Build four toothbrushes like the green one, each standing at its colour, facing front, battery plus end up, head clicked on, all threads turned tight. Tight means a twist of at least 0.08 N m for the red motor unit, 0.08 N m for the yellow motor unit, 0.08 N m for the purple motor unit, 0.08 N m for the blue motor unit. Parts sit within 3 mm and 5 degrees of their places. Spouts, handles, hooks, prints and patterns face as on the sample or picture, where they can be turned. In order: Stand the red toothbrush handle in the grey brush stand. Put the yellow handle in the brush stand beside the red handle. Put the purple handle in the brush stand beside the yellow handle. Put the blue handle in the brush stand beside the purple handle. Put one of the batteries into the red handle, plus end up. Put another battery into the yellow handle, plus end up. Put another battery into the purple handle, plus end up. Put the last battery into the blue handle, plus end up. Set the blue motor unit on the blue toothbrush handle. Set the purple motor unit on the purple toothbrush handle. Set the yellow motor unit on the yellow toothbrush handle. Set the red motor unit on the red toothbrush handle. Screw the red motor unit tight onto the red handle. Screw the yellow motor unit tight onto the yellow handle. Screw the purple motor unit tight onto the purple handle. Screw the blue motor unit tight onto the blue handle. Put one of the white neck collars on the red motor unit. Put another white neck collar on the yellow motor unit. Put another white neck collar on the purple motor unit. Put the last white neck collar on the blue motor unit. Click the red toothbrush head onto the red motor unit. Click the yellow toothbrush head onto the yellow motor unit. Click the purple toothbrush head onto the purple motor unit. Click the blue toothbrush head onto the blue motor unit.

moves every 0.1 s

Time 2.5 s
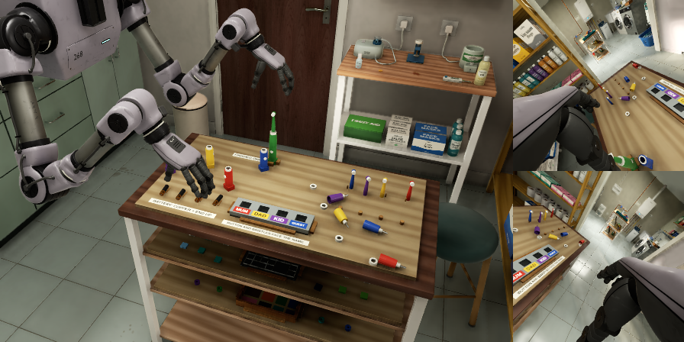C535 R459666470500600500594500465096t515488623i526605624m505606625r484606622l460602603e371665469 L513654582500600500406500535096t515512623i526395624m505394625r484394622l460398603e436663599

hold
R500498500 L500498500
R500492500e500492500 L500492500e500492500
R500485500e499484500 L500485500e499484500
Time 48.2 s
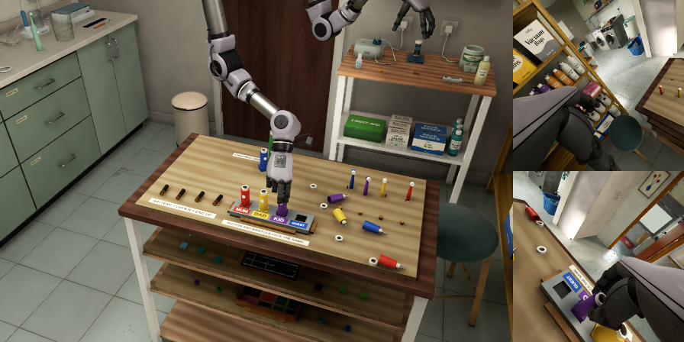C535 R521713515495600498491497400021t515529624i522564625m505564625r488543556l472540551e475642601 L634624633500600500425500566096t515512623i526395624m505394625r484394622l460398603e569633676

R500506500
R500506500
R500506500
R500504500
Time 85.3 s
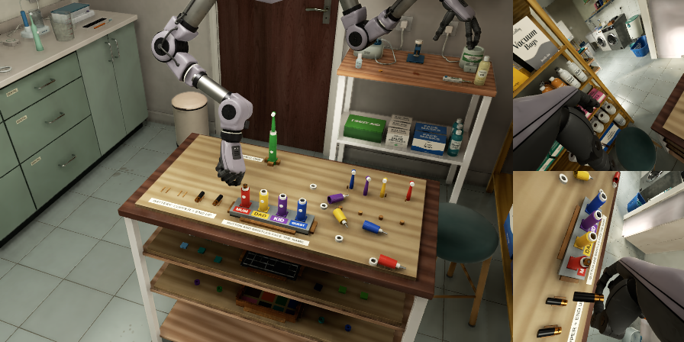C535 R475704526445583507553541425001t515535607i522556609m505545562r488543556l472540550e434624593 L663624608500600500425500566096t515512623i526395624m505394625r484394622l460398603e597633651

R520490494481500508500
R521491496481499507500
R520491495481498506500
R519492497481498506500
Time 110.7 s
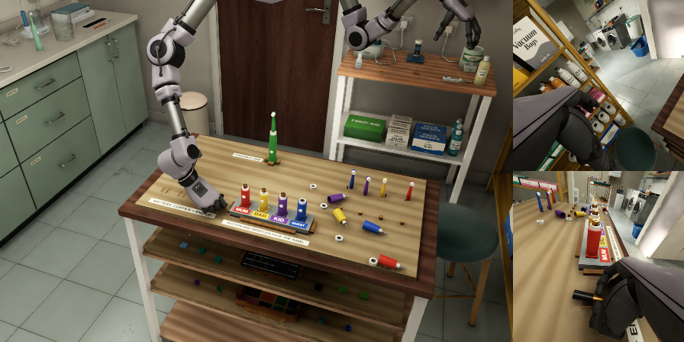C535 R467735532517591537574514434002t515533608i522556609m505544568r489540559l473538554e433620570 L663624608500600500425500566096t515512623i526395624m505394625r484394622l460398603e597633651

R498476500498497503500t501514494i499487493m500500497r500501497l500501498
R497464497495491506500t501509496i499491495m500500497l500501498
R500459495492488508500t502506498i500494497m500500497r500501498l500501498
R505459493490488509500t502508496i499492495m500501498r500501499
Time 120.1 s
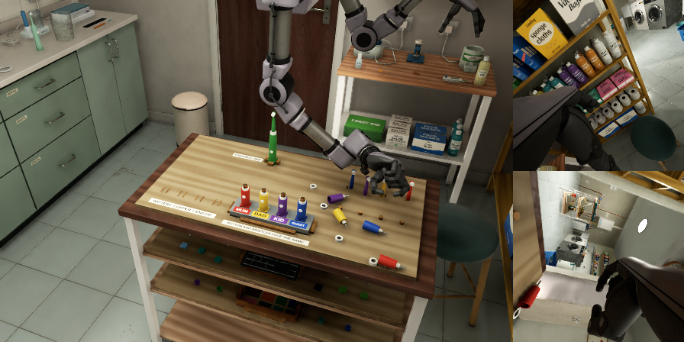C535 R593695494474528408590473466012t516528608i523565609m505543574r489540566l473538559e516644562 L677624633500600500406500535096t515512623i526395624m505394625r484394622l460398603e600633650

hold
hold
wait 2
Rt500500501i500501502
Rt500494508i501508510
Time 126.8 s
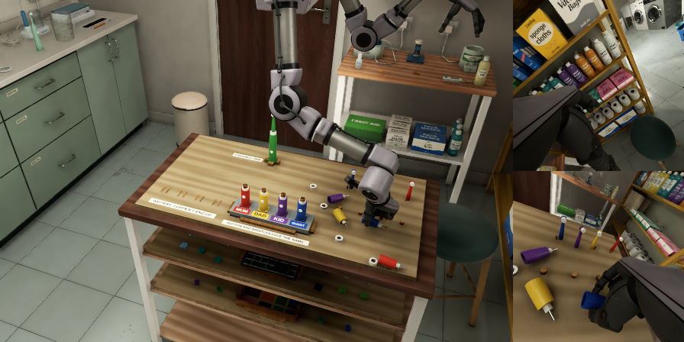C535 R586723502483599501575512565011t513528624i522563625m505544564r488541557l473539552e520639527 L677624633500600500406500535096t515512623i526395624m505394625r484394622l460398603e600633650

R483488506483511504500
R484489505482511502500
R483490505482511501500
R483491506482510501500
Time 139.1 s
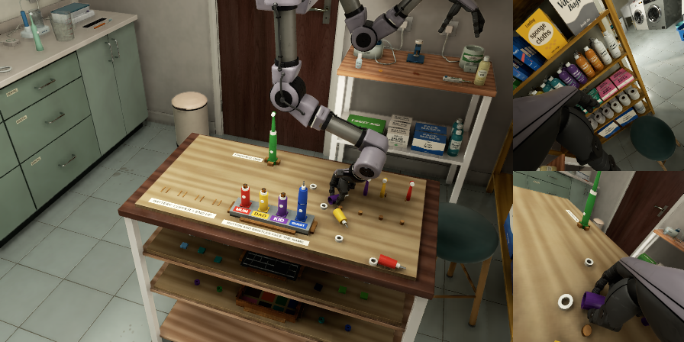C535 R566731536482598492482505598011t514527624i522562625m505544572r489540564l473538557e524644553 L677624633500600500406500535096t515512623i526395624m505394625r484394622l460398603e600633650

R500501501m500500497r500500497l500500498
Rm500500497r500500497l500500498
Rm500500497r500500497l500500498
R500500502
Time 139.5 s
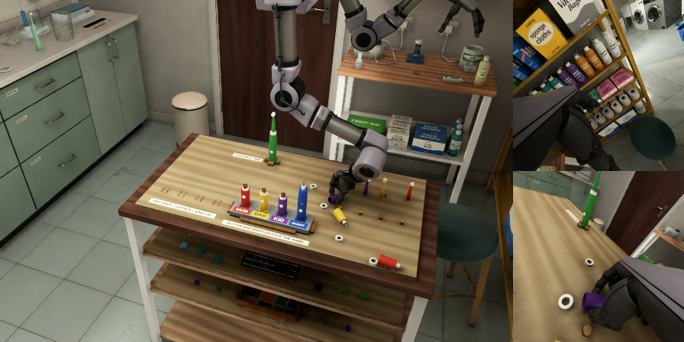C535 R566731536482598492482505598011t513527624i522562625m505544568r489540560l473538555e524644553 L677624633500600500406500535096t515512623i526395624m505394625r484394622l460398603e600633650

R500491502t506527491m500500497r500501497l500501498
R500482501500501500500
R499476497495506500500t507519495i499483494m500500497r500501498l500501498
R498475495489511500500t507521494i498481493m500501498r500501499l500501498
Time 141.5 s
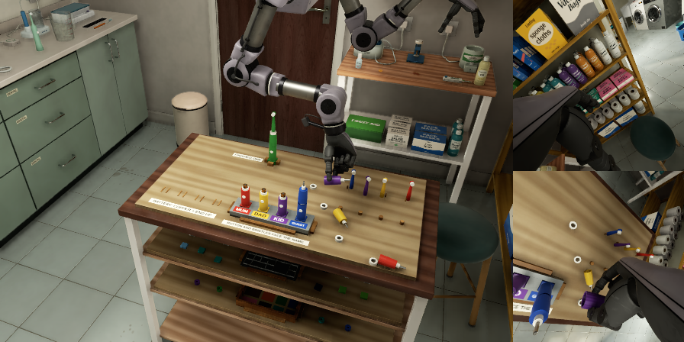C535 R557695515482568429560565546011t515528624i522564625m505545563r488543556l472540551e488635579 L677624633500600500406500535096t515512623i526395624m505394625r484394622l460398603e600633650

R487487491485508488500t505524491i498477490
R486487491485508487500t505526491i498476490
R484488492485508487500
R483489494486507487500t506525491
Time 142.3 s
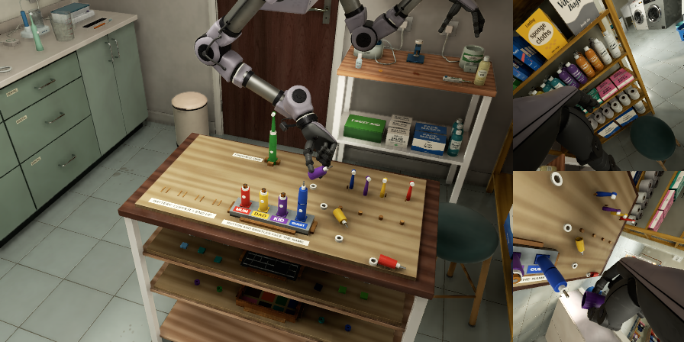C535 R543685510485542410588547507011t515528624i522564625m505545563r488543556l472540551e465619583 L677624633500600500406500535096t515512623i526395624m505394625r484394622l460398603e600633650

R477497504488504484500
R476499505488504483500
R475502507489504482500
R475505508489503482500
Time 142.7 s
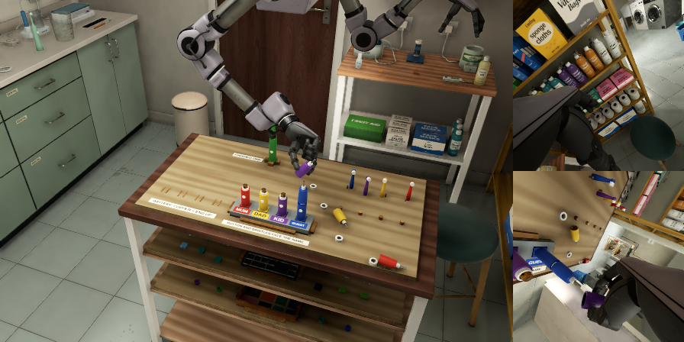C535 R533684512487529405596526495011t515528624i522564625m505545563r488543556l472540551e455612574 L677624633500600500406500535096t515512623i526395624m505394625r484394622l460398603e600633650

R475511509489503482500
R477517510490503481500
R482524509492503481500
R486529507493502481500
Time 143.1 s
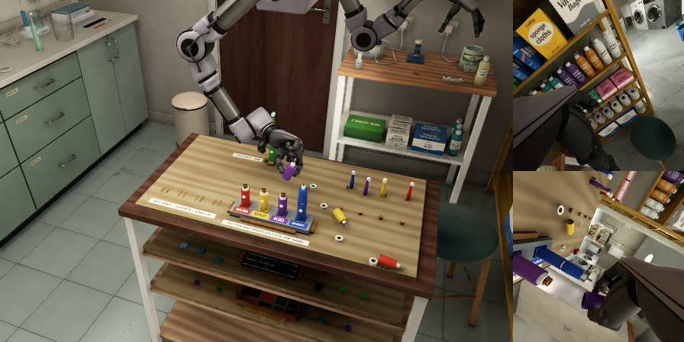C535 R523690515490518402599500489011t515528624i522564625m505545563r488543556l472540551e457614572 L677624633500600500406500535096t515512623i526395624m505394625r484394622l460398603e600633650

R491531505494502482500
R495529503496502485500
R498520501498502490500
R499510500499501495500
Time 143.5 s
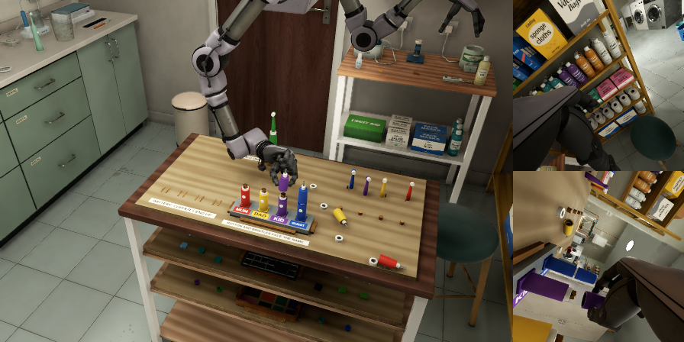C535 R521700517491514401597478488011t515528624i522564625m505545563r488543556l472540551e467625570 L677624633500600500406500535096t515512623i526395624m505394625r484394622l460398603e600633650

R499504500
Rt505519494i498481493
Rt505511497i499489496
hold
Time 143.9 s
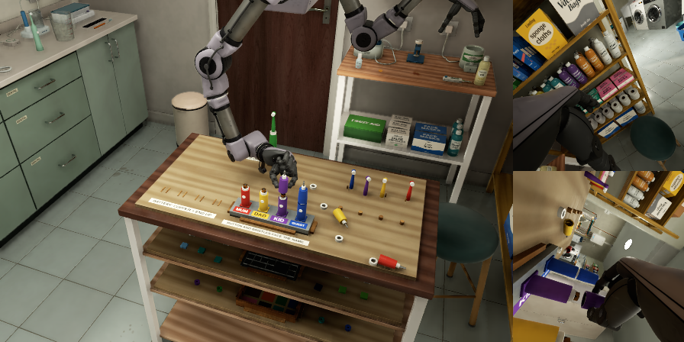C535 R521701517491513401596476488012t516527624i522564625m505545563r488543556l472540551e468626569 L677624633500600500406500535096t515512623i526395624m505394625r484394622l460398603e600633650

Rt503512497
hold
hold
R500501500501500501500
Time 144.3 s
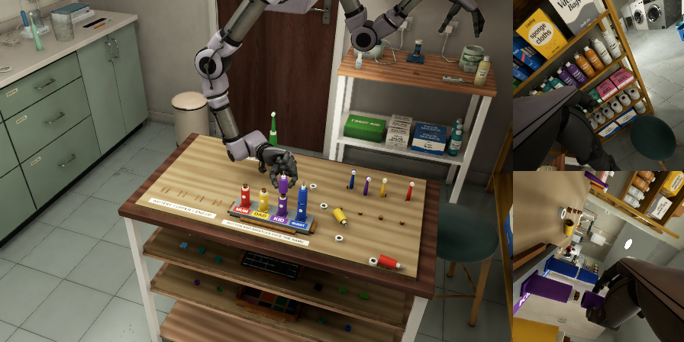C535 R521701517491513401596476488012t517527624i522564625m505545563r488543556l472540551e468626569 L677624633500600500406500535096t515512623i526395624m505394625r484394622l460398603e600633650

R501502498501500502500
R501504498501500503500
R501505498501500502500
R500506500
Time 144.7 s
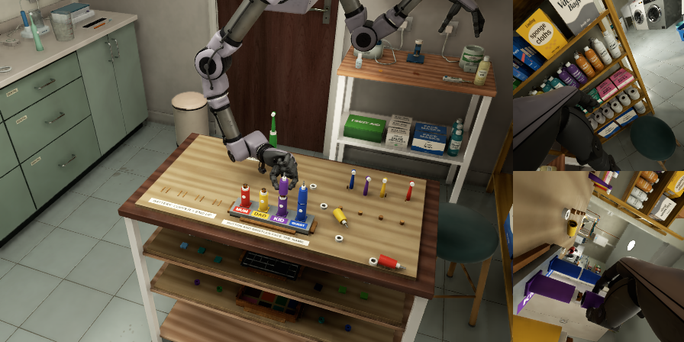C535 R521703516491515402597479488012t517527624i522564625m505545563r488543556l472540551e469626569 L677624633500600500406500535096t515512623i526395624m505394625r484394622l460398603e600633650

R499506500t501512497
R500506500
R500506500
R501506500
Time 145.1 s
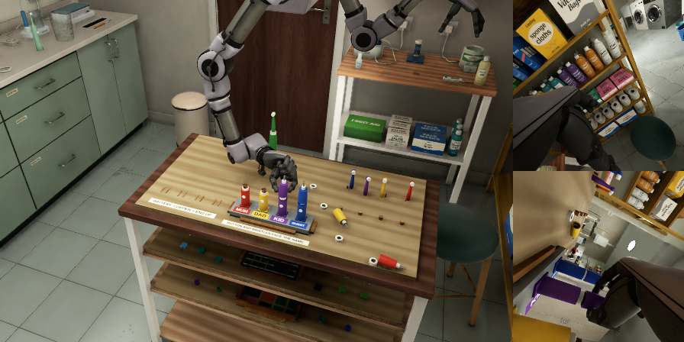C535 R521705516491515402597479488012t516527624i522564625m505545563r488543556l472540551e471628569 L677624633500600500406500535096t515512623i526395624m505394625r484394622l460398603e600633650

R500506500
R500504500
hold
R500500500t501515496i499486496
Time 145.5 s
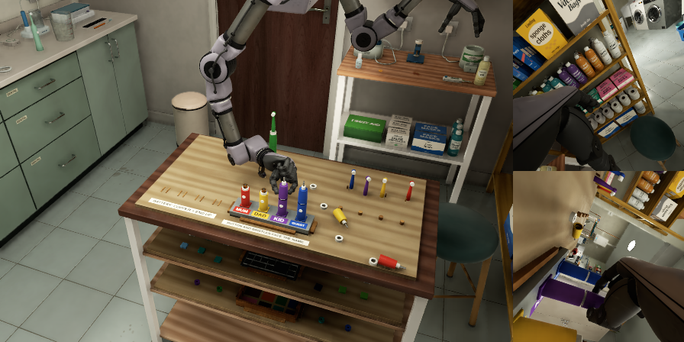C535 R521707516491515402597479488012t516527624i522564625m505545563r488543556l472540551e472629568 L677624633500600500406500535096t515512623i526395624m505394625r484394622l460398603e600633650

Rt502516495i499485495
Rt501516496
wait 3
R499499500t501512497i499488496
Rt500505499i499495499
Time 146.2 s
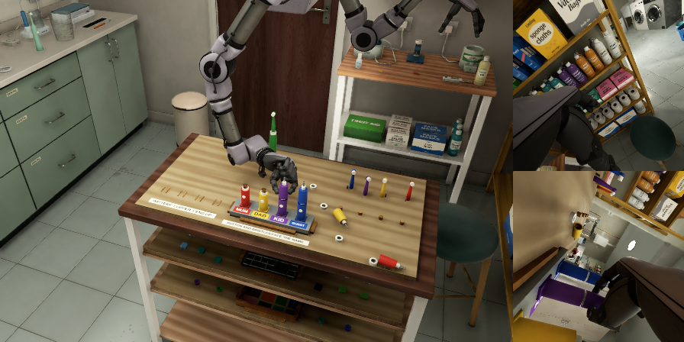C535 R521707516491515402597479488012t516528624i522564625m505545563r488543556l472540551e472628568 L677624633500600500406500535096t515512623i526395624m505394625r484394622l460398603e600633650

Rt499500500i500501500
Rt500499500
hold
Rt500499500i500500499
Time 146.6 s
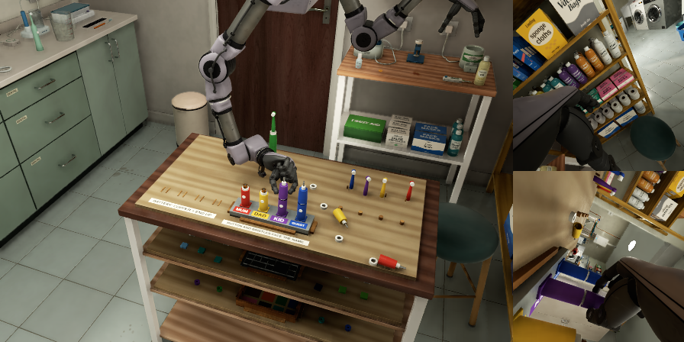C535 R521707516491515402597479488015t516526625i522566626m505545563r488543556l472540551e471628568 L677624633500600500406500535096t515512623i526395624m505394625r484394622l460398603e600633650

Rt500498500i500502500
Rt499494500i500507500m500499503r500499502l500499502
Rt499492499i501508500m500499507r500498506l501498505
Rt499494500m500498507r500498508l501498506
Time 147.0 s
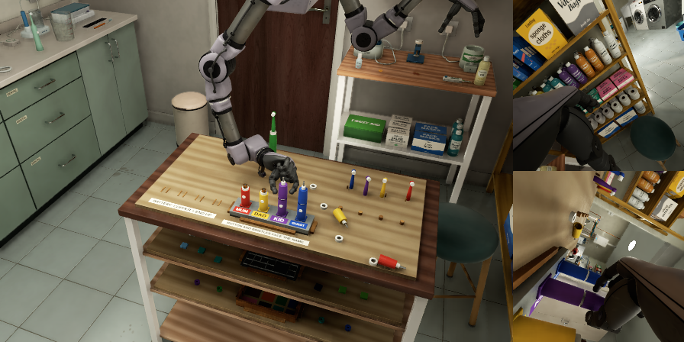C535 R521707516491515402597479488023t515521624i523572625m505544566r488541558l473539553e471628568 L677624633500600500406500535096t515512623i526395624m505394625r484394622l460398603e600633650

Rt500498500m500500506l500499505
R500495500m500500505r500500504l500500503
R500487500l500500502
R500478500r500500502
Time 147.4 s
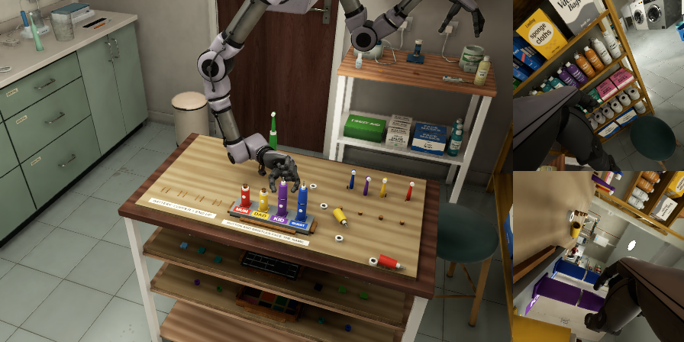C535 R521704516490515402597479487026t515518624i523575625m505543573r489541565l473538559e470627569 L677624633500600500406500535096t515512623i526395624m505394625r484394622l460398603e600633650

R500472500
R500469499504500501500
R501467496511498501500
R505470491517497501500
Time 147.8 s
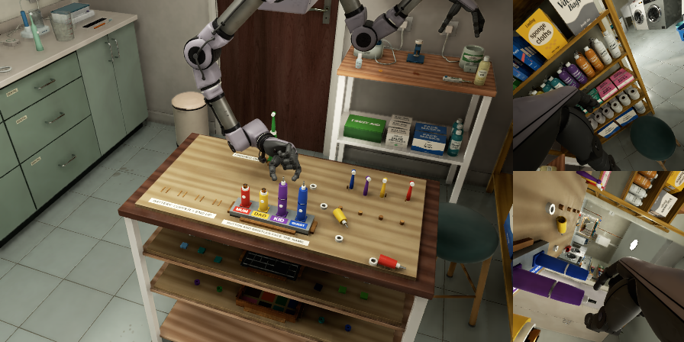C535 R521693516491522403597482486026t515519624i523575625m505543574r489540566l473538559e459617571 L677624633500600500406500535096t515512623i526395624m505394625r484394622l460398603e600633650

R510475485519497502500
R515482481519497502500
R517489478519497501500
R519497477519497501500
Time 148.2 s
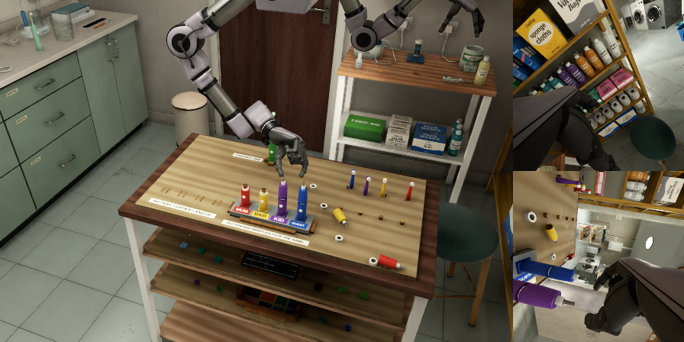C535 R526686509493547412598488486026t515519624i523575625m505543574r489540566l473538559e450607562 L677624633500600500406500535096t515512623i526395624m505394625r484394622l460398603e600633650

R520502477519497502500
R521506480519497502500
R522509482520497502500
R522512485520497502500
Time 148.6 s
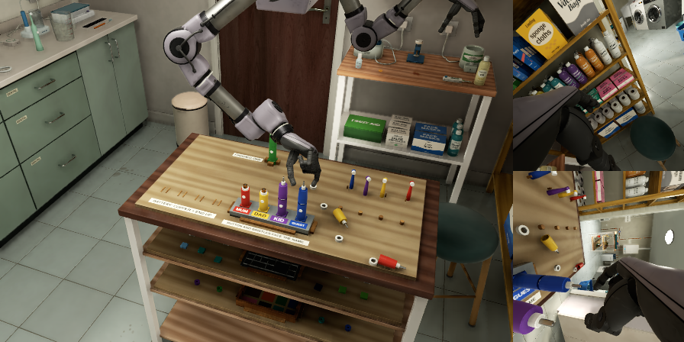C535 R535689501495570429599494488026t515519624i523575625m505543574r489540566l473538559e450607549 L677624633500600500406500535096t515512623i526395624m505394625r484394622l460398603e600633650

R522514488519497502500
R522515492519498501500
R521516496518498501500
R520517499518498502500
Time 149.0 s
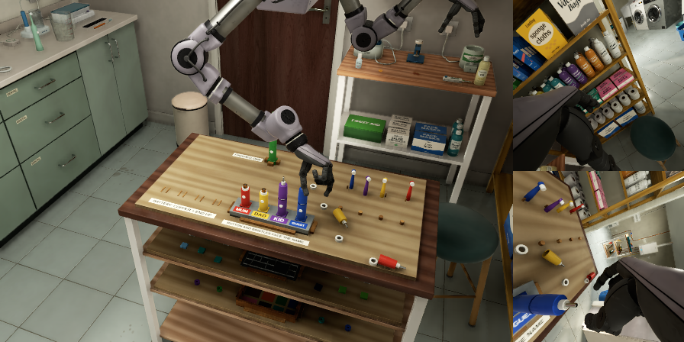C535 R544696498496586450600499491026t515519624i523575625m505543574r489540566l473538559e456614545 L677624633500600500406500535096t515512623i526395624m505394625r484394622l460398603e600633650

R520518502518498502500
R520519505519497502500
R519519508520497502500
R518519509520497503500
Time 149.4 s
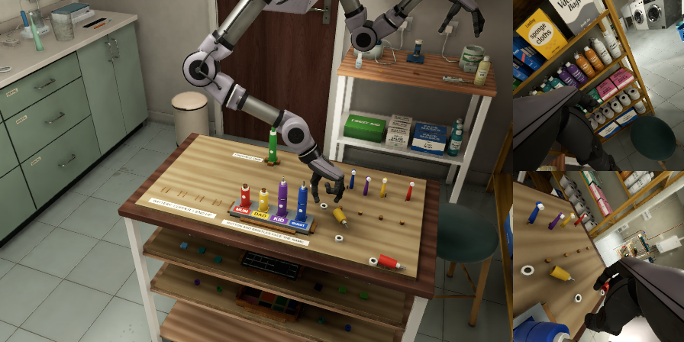C535 R552704500496596474600503495026t515519624i523575625m505543574r489540566l473538559e464621541 L677624633500600500406500535096t515512623i526395624m505394625r484394622l460398603e600633650

R518520511520497503500
R518519512520497502500
R516518513520497502500
R516519514521497502500
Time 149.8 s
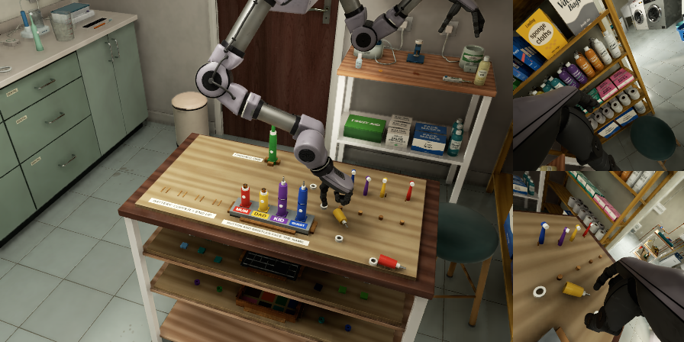C535 R559712506493600501600507501026t515519624i523575625m505543574r489540566l473538559e473627535 L677624633500600500406500535096t515512623i526395624m505394625r484394622l460398603e600633650

R516519514520497502500
R515519513520498502500
R512518511517498502500
R508514508513498502500
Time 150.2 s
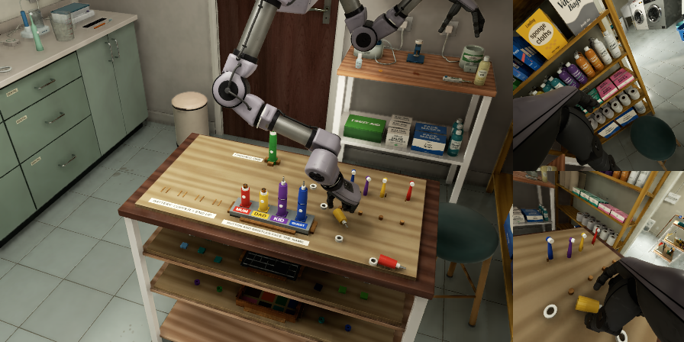C535 R565720512490596527599509507026t515519624i523575625m505543574r489540566l473538559e485632530 L677624633500600500406500535096t515512623i526395624m505394625r484394622l460398603e600633650

R505509505508499501500
R502504503504500500500
hold
R500500500
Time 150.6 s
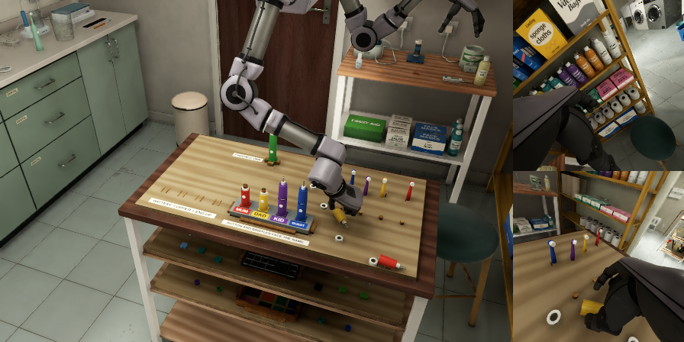C535 R567722514489593534599509509026t515519624i523575625m505543574r489540566l473538559e489634529 L677624633500600500406500535096t515512623i526395624m505394625r484394622l460398603e600633650

hold
hold
R500508500
R500516501499501500500t500502500i500499500
R500518501t500505500i500496500
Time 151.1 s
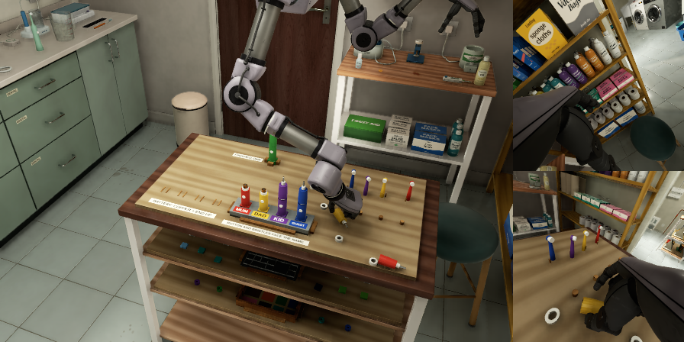C535 R567726514489593534599509508024t515520624i523574625m505543574r489540566l473538559e491635530 L677624633500600500406500535096t515512623i526395624m505394625r484394622l460398603e600633650

R499516501t499508500i499492500
R500512499t500510500i499490500
R500509500t500507500i499492500
R500505500499500500500t501506499i500495499r500500499
